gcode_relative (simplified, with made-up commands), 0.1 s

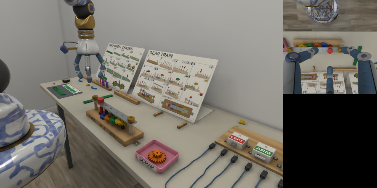R 387 110 210, -1 0 -100, 51 86 -1, 69, tips 0 -42 146, 37 21 147, -37 22 146. Base. Camera 65 -557 415, 62 69 -37, 74 -67 1

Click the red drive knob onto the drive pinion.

M2
